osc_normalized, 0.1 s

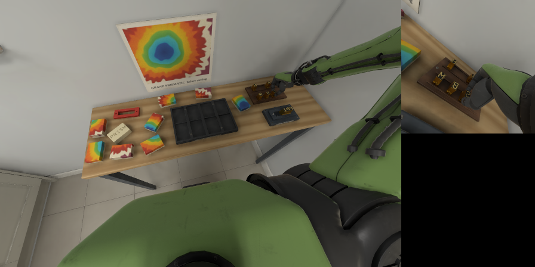R 536 -481 41, 0 -8 -100, 100 6 0, 7, tips 15 32 124, 15 62 125, 7 45 63, -10 43 56. Base. Head -11 63. Camera 112 -12 552, 45 -9 -89, -19 -98 0

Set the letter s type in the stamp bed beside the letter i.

[0.007, -0.006, 0.076, 0.000, 0.000, 0.000, 1.00, 0.000, 0.000, 0.000, 0.000, 0.000, 0.000, 0.000, 0.000, 0.000, 0.000, 0.000, 0.000, 0.000, 0.000, 0.000, 0.000, 0.000]
